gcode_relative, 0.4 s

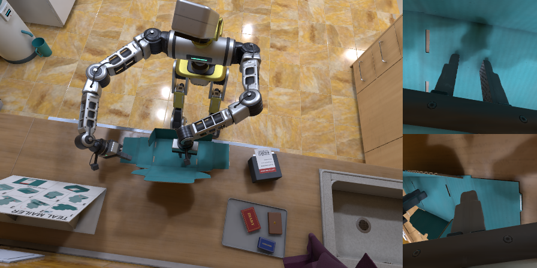R 568 -250 42, 2 67 -74, 6 -74 -67, 0. L 511 -1 16, 11 0 -99, 2 -100 0, 30. Base. Camera 836 63 1120, -37 0 -93, -14 99 5

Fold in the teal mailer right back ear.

T1 G91 G1 X44.5 Y42.0 Z-3.3 A3.2 B-2.0 C-2.0 S0.1
T2 G91 G1 X0.0 Y0.0 Z0.0 A0.0 B0.0 C0.0 S30.1
